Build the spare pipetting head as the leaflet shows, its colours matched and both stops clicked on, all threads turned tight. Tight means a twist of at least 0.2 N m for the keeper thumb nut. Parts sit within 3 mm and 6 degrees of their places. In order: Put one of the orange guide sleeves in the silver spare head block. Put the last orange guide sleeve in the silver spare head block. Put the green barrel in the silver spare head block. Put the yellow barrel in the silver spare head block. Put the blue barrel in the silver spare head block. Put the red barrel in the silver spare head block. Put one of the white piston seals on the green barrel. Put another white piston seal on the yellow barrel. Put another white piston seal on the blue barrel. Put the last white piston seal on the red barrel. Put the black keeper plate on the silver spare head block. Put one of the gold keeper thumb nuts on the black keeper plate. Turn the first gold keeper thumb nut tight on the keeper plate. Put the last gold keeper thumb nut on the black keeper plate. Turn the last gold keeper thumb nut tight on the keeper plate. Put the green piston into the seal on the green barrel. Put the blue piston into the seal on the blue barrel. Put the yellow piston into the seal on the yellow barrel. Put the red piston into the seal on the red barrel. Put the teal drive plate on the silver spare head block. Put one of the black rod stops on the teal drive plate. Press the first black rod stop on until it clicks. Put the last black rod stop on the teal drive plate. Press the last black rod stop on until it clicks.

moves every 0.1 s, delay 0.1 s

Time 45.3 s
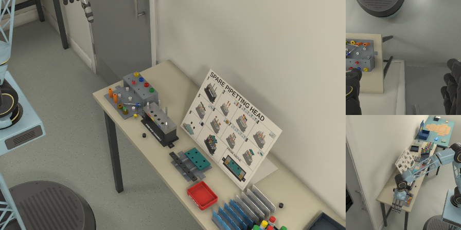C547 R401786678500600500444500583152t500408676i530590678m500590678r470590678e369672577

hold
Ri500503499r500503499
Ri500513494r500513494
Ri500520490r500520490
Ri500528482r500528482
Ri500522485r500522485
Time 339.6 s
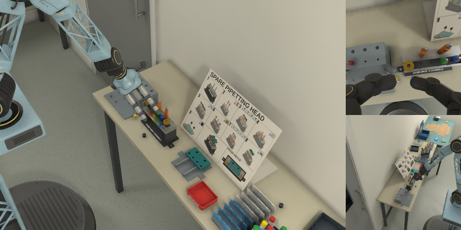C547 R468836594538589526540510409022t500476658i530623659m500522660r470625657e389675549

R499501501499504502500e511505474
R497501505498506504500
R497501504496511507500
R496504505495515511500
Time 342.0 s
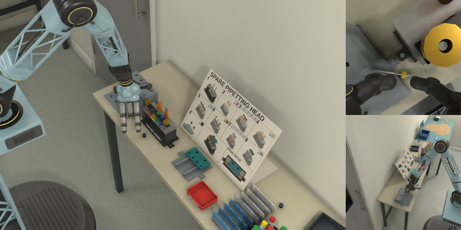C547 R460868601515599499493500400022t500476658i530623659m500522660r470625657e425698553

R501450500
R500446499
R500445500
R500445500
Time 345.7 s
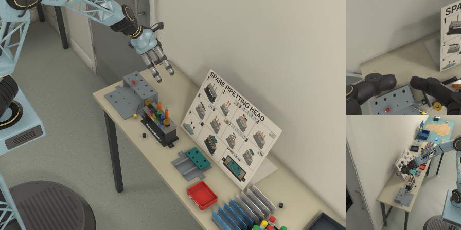C547 R491806623554581525520516403022t500476658i530623659m500522660r470625657e392676542

R501497529506488496500
R497498529506488497500
R495499527506488498500
R490501528505487499500e503502509
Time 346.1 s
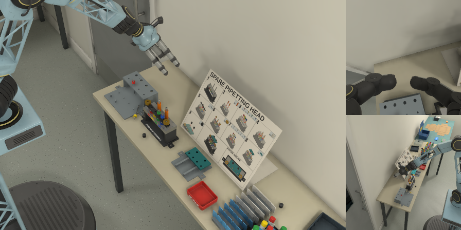C547 R491805635553575539536522409022t500476658i530623659m500522660r470625657e394677545

R488502526504487501500e503502510
R485504525504487502500e503502511
R484505522504487504500e504502509
R483507517502488506500e504503510
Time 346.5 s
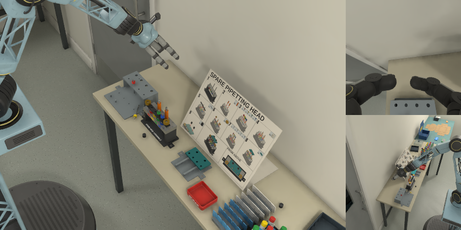C547 R486807646544573552551528419022t500476658i530623659m500522660r470625657e395677549

R484507514501489507500
R485508511500491508500e504503511
R488508506499493510500e504503512
R491508501498495511500
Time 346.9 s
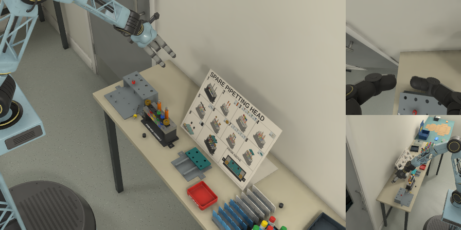C547 R479810651528576558559534427022t500476658i530623659m500522660r470625657e397679553

R494507497497498511500
R498506494496500511500e502503513
R500505491494501510500e502503511
R502505487493503510500e502503510
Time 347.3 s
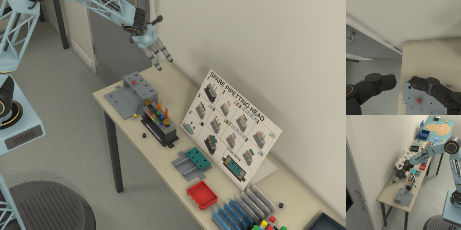C547 R477812650515582556555540427022t500476658i530623659m500522660r470625657e397679558

R504505485492504509500e501502511
R505504484491505509500e501502512
R506503482490505508500e500502512
R506502480490506508500e500502511
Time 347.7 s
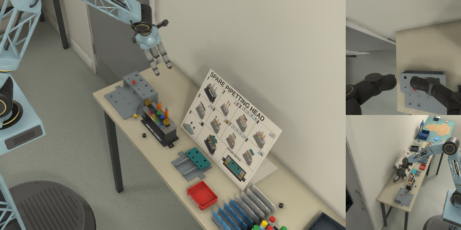C547 R478814643507589546545538419022t500476658i530623659m500522660r470625657e398680562

R507501480490506506500e500502510
R507501479490507506500e500501510
R508500479489507505500e499501510
R507499479489507504500e499501509
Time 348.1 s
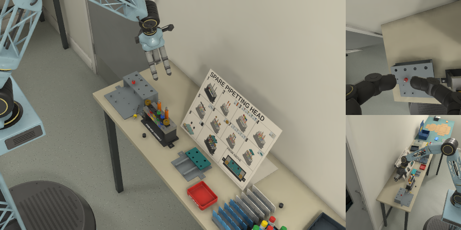C547 R480815635502594534534531411022t500476658i530623659m500522660r470625657e398681566

R508498479489507503500
R508497478490507502500
R508496480490507502500
R507496481491507502500
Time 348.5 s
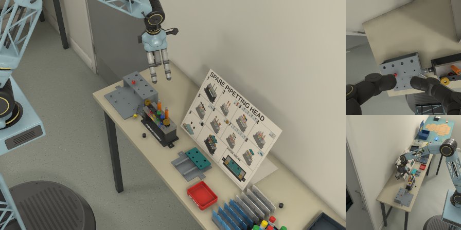C547 R483814626500598520523519405022t500476658i530623659m500522660r470625657e398681569

R507496483491506501500
R507496484492506500500
R506495486493505500500e500501503
R505496487494505500500e501501501
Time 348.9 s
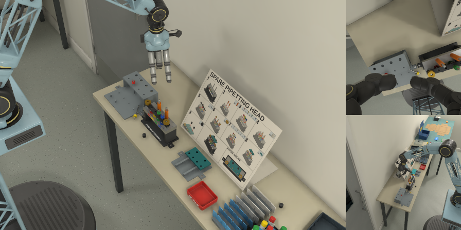C547 R486813618500600509514509401022t500476658i530623659m500522660r470625657e397682572

R505496488495504500500
R503497491495503500500
R502497494496503500500
R502498495
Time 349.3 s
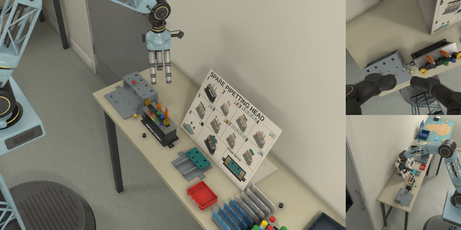C547 R488811614500600502509502400022t500476658i530623659m500522660r470625657e397682573

R501499497499501500500
hold
hold
hold
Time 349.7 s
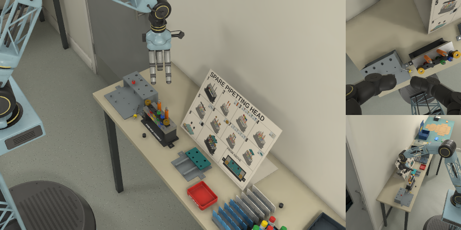C547 R488811613500600500507500400022t500476658i530623659m500522660r470625657e397682573

hold
R491499496500501499500
R481499491500503497500
R465498484500505495500
R457502480500506493500
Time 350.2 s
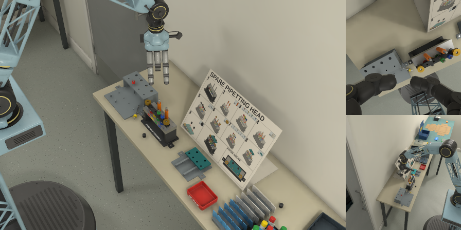C547 R485811611502600500506500400022t500476658i530623659m500522660r470625657e394680572

R460520483500505494500
R470540487500504496500
R481555491499503498500
R486558493499503498500
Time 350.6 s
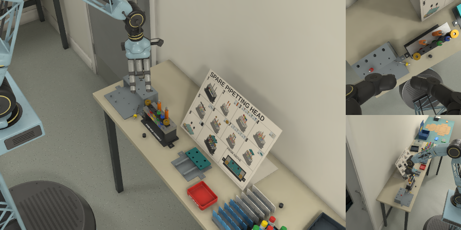C547 R470818605510600500499500400022t500476658i530623659m500522660r470625657e383675569

R487558495500502498500
R489558495500501498500e529518518
R490559495500501498500e531521519
R491558495500501498500
